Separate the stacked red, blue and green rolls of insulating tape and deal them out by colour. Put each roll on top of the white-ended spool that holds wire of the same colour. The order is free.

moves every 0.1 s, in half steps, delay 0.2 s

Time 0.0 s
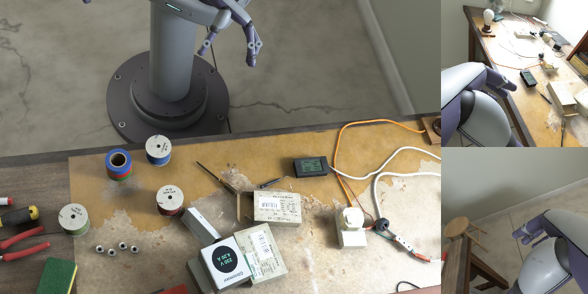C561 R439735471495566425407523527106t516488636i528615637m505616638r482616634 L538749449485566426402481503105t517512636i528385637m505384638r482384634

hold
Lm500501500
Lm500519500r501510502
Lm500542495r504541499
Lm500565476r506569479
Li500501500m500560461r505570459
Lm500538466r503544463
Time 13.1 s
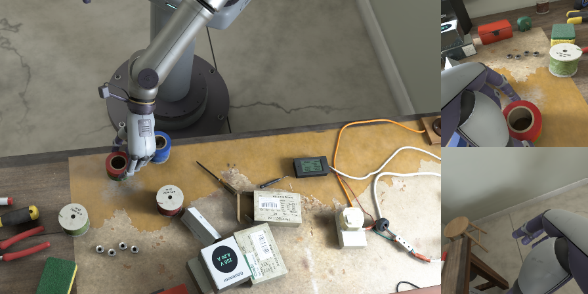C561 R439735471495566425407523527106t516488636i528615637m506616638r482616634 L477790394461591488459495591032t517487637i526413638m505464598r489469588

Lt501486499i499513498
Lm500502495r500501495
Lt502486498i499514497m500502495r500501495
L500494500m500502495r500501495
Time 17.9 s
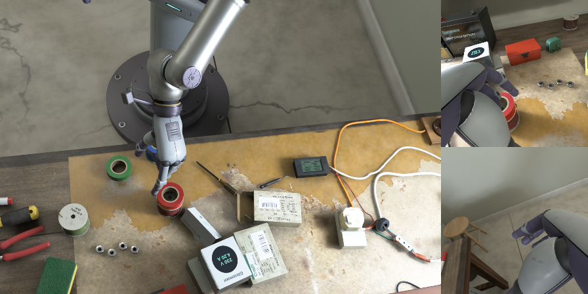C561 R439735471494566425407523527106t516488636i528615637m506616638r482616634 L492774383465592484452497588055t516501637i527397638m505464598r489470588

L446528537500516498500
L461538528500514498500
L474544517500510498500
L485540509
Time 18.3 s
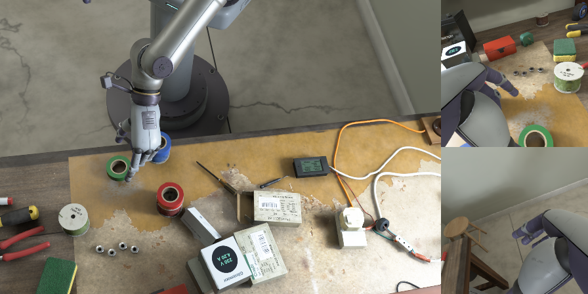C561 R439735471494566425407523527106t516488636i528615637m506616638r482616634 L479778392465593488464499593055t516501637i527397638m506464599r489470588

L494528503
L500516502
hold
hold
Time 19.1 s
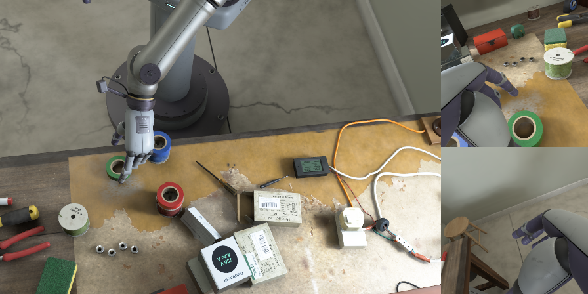C561 R439735471495566425407523527106t516488636i528615637m506616638r482616634 L477786394466593489467499594055t516501637i527397638m505464599r489470588

L500526500t500494500i500504500
L500536500t500495500i500504500
L500536500t500495500i500504500
L500524500t500495500i500504500
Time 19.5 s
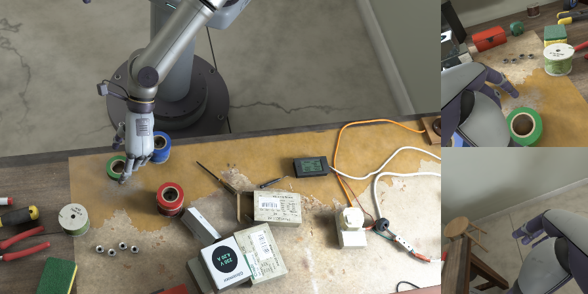C561 R439735471495566425407523527106t516488636i528615637m506616638r482616634 L477790394466593489467499594047t517496637i527401638m506464599r489470588

L500514500t500495500i500504500
Lt500495500i500504500
Lt500496500i500504500
Lt500496500i500504500
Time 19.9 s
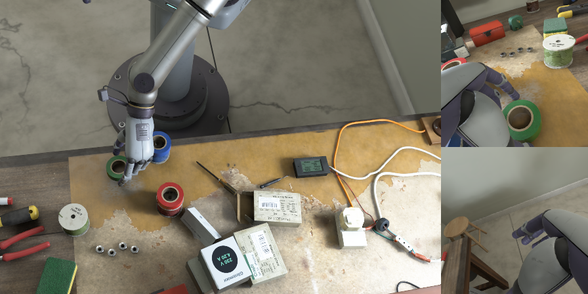C561 R439735471495566425407523527106t516488636i528615637m506616638r482616634 L477795394466593489467499594038t516490637i526406638m506464599r489470588

Lt500496500i500504500
Li500505500
Lt500502500i500501500
Lt501497500i500504500m500500499r500500499
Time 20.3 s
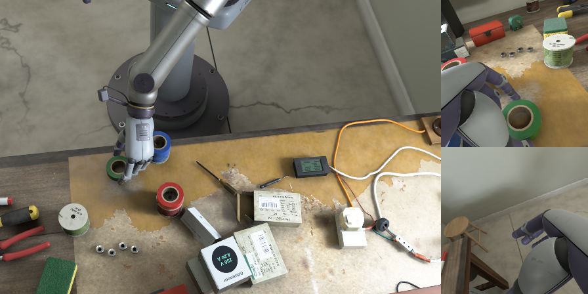C561 R439735471495566425407523527106t516488636i528615637m506616638r482616634 L477795394466593489467499594032t516486637i526410638m506464599r489470588

Lt501491499i499509499m500502495r500501495
Lt501486499i499513499
Lm500502495r500501495
Lt501486499i499514498m500502495r500501495
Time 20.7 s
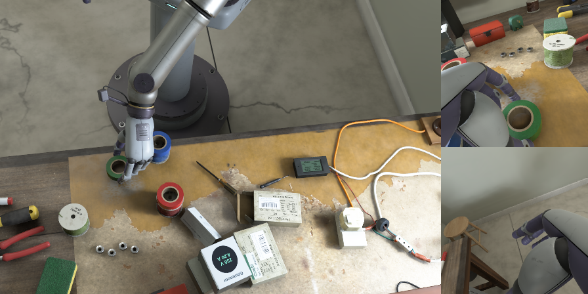C561 R439735471495566425407523527106t516488636i528615637m506616638r482616634 L477795394466593489467499594030t517485637i526412638m506465596r489470585

L500498500m500502495r500501495
L500490500m500502495r500501495
L500478500m500501495r500501495
L498458498498502502500t503486498m500501495r500501495
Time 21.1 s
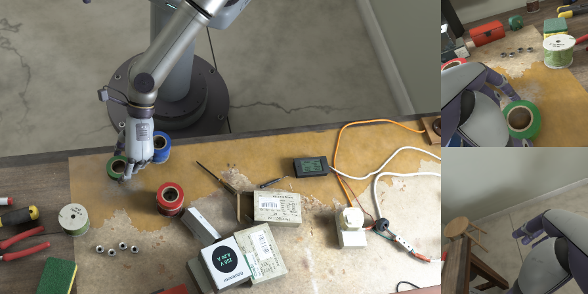C561 R439735471495566425407523527106t516488636i528615637m505616638r482616634 L477794394466593489467499594028t515484637i526412638m506467590r489471579

L497442494498502504500m500501495r500501495
L492436483499500506500m500501495r500500495
L483442470499500508500
L474458455499502510500m500500496
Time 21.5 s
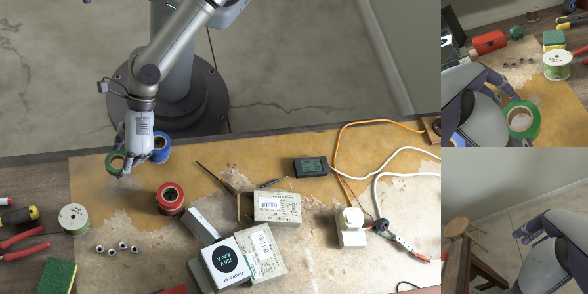C561 R439735471495566425407523527106t516488636i528615637m506616638r482616634 L476784393464592488467499595027t515484637i526412638m505468584r489472573

L468472444497502510500
L459488429497500512500
L454496421497500512500
L452504419497502512500
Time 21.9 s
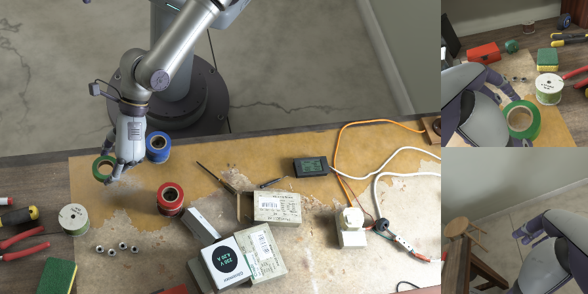C561 R439735471494566425407523527106t516488636i528615637m505616638r482616634 L470776383458590488468498595027t516484637i526412638m506469580r489472571

L452504421497502512500
L461508432497500510500
L469510447
L481514468498500504500
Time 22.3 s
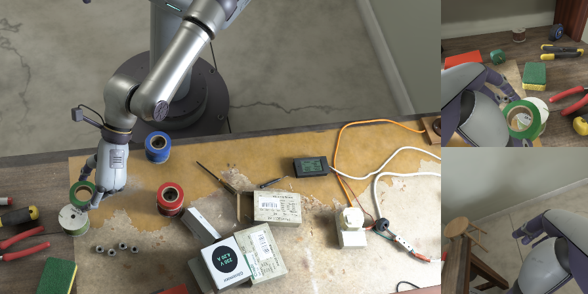C561 R439735471494566425407523527106t516488636i528615637m506616638r482616634 L459776365451586487469497595027t516484637i526412638m506469579r489472571

L490516483
hold
L498502498
hold
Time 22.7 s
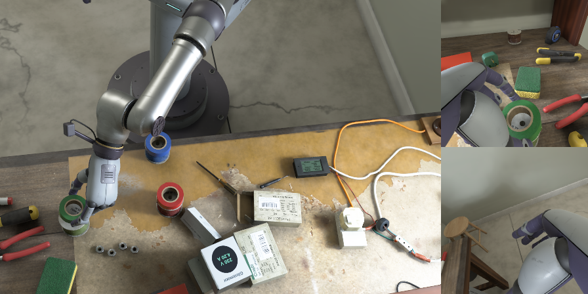C561 R439735471494566425407523527106t516488636i528615637m506616638r482616634 L455778359449585487470497595027t516484637i526412638m506469579r489472571

hold
L498506496
L497510492
L497514492
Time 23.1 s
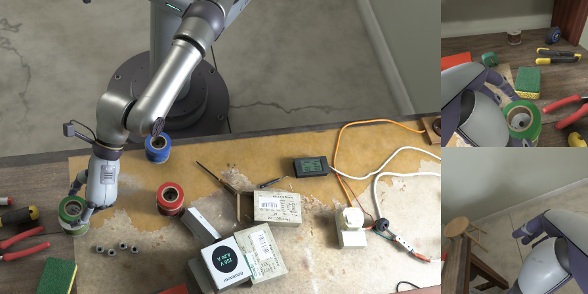C561 R439735471495566425407523527106t516488636i528615637m506616638r482616634 L455778359449585486470497595027t516484637i526412638m505469579r489472571

L499514494
L498516496
L500512498
L500510500
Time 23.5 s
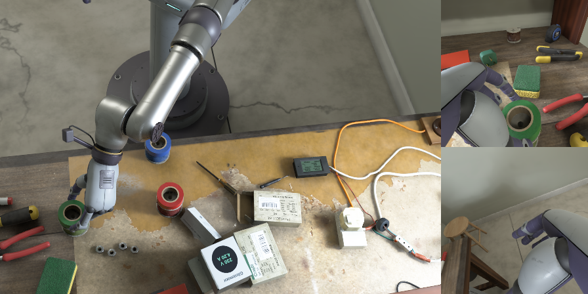C561 R439735471495566425407523527106t516488636i528615637m505616638r482616634 L455782358449585486470497595027t516484637i526412638m506469579r489472571

L500508500
hold
hold
L500504502t502490499i499511499
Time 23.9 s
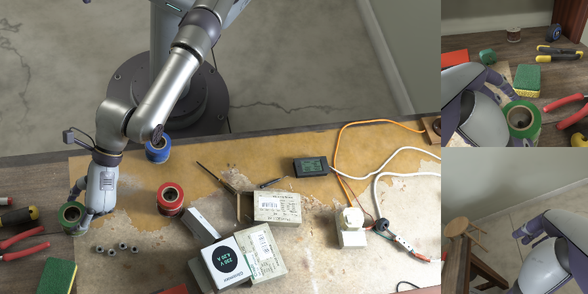C561 R439735471495566425407523527106t516488636i528615637m506616638r482616634 L455783357448585486469497595027t517484637i526412638m505469579r489472571

Lt501497500i500504500
Lt500501500i500499500
Lt499501500i500499500
Lt499502500i500498500
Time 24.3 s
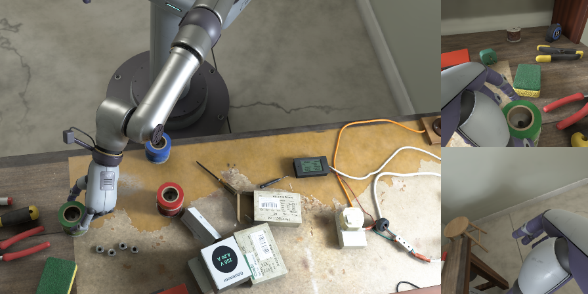C561 R439735471495566425407523527106t516488636i528615637m506616638r482616634 L455783357448585486469497595028t517485637i526412638m506469579r489472571

Lt499502500i500498500
Lt500506500i501494500m500500503r500500503
L500494500t500511500i501490500m500498510r500499509
L500486500t500513500i501488500m500498513r500499512
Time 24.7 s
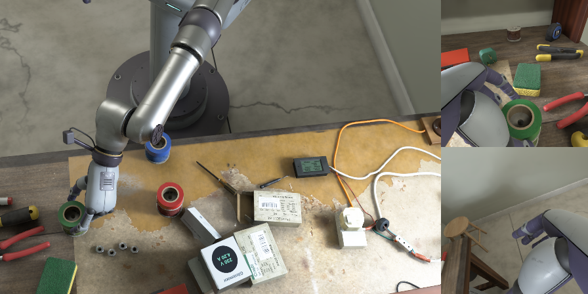C561 R439735471495566425407523527106t516488636i528615637m505616638r482616634 L455783357449585486469497595031t516487637i526409638m506469579r489472571

L500472502t500510500i501492500m500497512r500499512
L501458506m500497510r500498509
L507448513
L514448522m500498504r500499503
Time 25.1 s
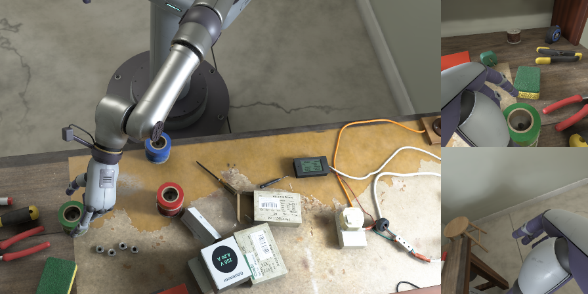C561 R439735471495566425407523527106t516488636i528615637m506616638r482616634 L455779358449585486470497595052t516500637i527397638m506466593r489471584

L519454532
L522460544
L525466553
L530470557
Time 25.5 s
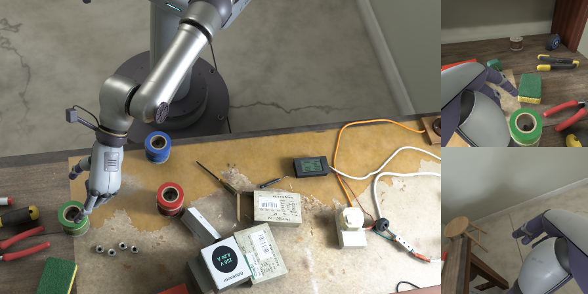C561 R439735471495566425407523527106t516488636i528615637m505616638r482616634 L458769364449585486469497595054t516501637i527397638m506464598r489470588

L530474555
L525480547
L517486534
L510490521
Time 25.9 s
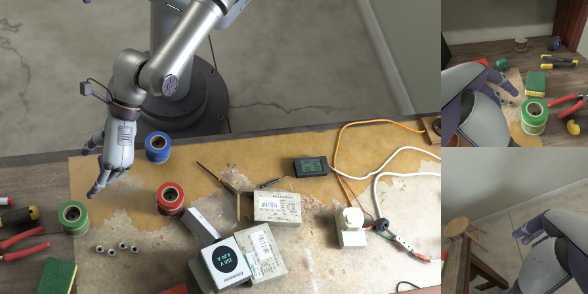C561 R439735471495566425407523527106t516488636i528615637m505616638r482616634 L464762375448584486469498595054t516501637i527397638m505464598r489470588

L505496511
L502498504
hold
hold
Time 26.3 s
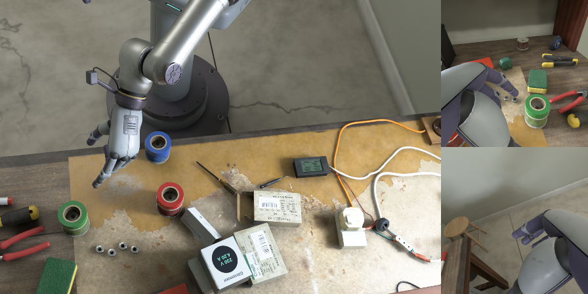C561 R439735471495566425407523527106t516488636i528615637m506616638r482616634 L466761380449585486469497595054t516501637i527397638m506464598r489470588

hold
hold
hold
hold
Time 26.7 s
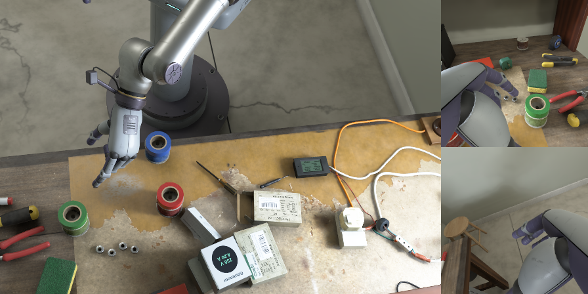C561 R439735471495566425407523527106t516488636i528615637m506616638r482616634 L466760380449585486469497595054t516501637i527397638m506464598r489470588

hold
hold
hold
hold
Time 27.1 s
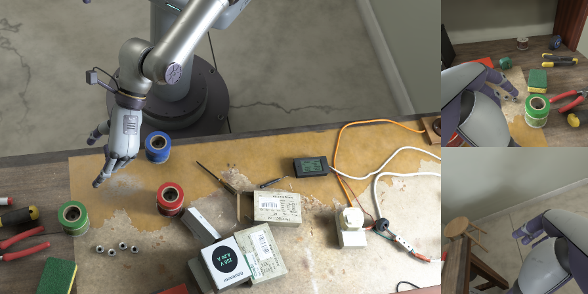C561 R439735471495566425407523527106t516488636i528615637m506616638r482616634 L466760380449585486469497595054t516501637i527397638m506464598r489470588

hold
hold
hold
hold
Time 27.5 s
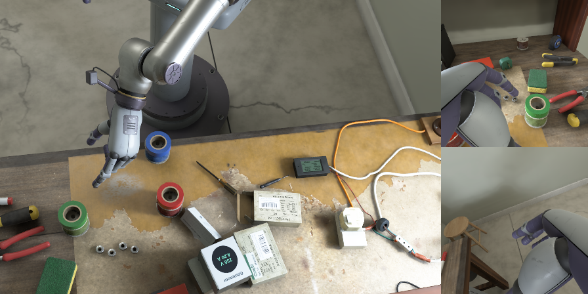C561 R439735471495566425407523527106t516488636i528615637m506616638r482616634 L466760380449585486469497595054t516501637i527397638m505464598r489470588

hold
hold
hold
hold
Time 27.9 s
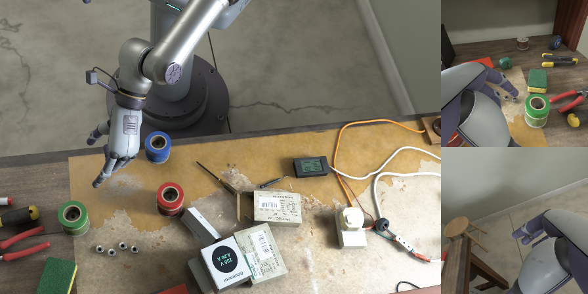C561 R439735471495566425407523527106t516488636i528615637m505616638r482616634 L466760380449585486469497595054t516501637i527397638m505464598r489470588

done
